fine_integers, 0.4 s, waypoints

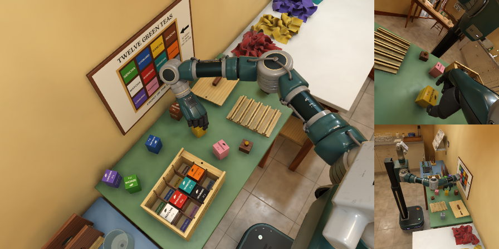R 536 -214 81, -2 2 -100, -95 32 2, 36, tips 15 11 125, 15 82 126, 6 44 74, -10 40 66, -21 39 59. Base. Camera 220 189 887, 36 -39 -85, -82 -57 -9
53593,-21392,8134,18292,-25482,-408,3644,1475,1139,12462,1519,8189,12570,600,4377,7426,-996,4009,6592,-2108,3935,5929,0,0,0

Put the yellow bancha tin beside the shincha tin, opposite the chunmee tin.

53633,-21470,6012,18289,-25486,-400,2896,1476,1556,12462,1521,7573,12571,597,4378,7436,-999,4011,6608,-2162,3944,5911,-8,-18,1
